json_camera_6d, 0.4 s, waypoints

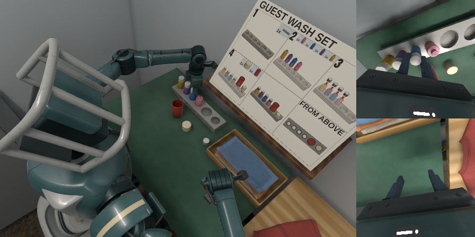R 131 270 820, 9 49 86, 61 66 -44, 64. L 76 -140 1151, -3 58 81, 9 81 -58, 27. Base. Camera 939, 4 -59 -81
{"right": {"position": [0.131, 0.270, 0.820], "rotation": [0.785, -0.571, 0.240, 0.612, 0.656, -0.442], "gripper": 0.064}, "left": {"position": [0.076, -0.140, 1.151], "rotation": [0.995, -0.057, 0.080, 0.093, 0.810, -0.579], "gripper": 0.027}, "base": [0.000, 0.000, 0.000]}

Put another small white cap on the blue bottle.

{"right": {"position": [0.131, 0.270, 0.820], "rotation": [0.785, -0.571, 0.240, 0.612, 0.656, -0.442], "gripper": 0.064}, "left": {"position": [0.076, -0.141, 1.150], "rotation": [0.995, -0.059, 0.079, 0.094, 0.808, -0.582], "gripper": 0.042}, "base": [0.000, 0.000, 0.000]}
